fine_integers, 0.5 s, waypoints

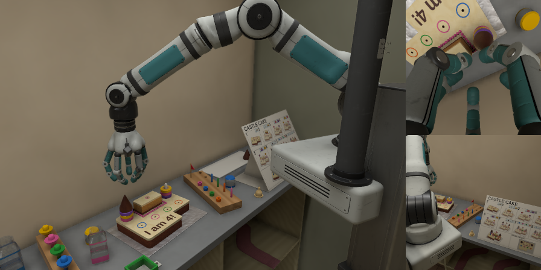R 382 564 1049, 0 0 -100, 88 48 0, 52, tips 0 -16 146, 23 -7 147, 26 36 147, -24 33 147, -21 -7 146. Camera -439 674 1441, 87 -37 -31, -40 -92 -1
38221,56354,104875,15962,27054,53,5199,0,-1616,14647,2308,-716,14662,2640,3616,14667,-2441,3302,14653,-2078,-697,14649

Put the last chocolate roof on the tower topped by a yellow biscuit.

43761,46512,107883,15968,27053,-20,5193,0,-1567,14672,2348,-705,14638,2654,3619,14661,-2511,3297,14589,-2094,-690,14647
